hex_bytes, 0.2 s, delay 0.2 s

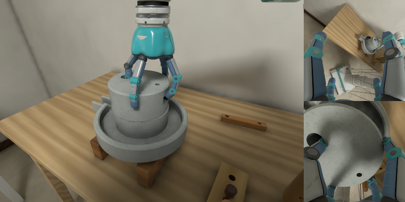R 1 149 290, -1 100 -1, 87 0 -49, 90, tips 0 -64 123, 64 0 124, 0 40 123, -66 0 124. L -573 -118 81, 52 58 63, 32 -82 48, 126, tips 0 73 123, 73 0 123, 0 -73 123, -73 0 123. Base. Head -18 32. Camera 336, 0 53 85, 100 0 0

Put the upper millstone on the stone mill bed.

7FC8017F38008008003CC8007CF80282B8008048008318047D7800804800800800800800800000800800800800800800800800800800800800800800800800800
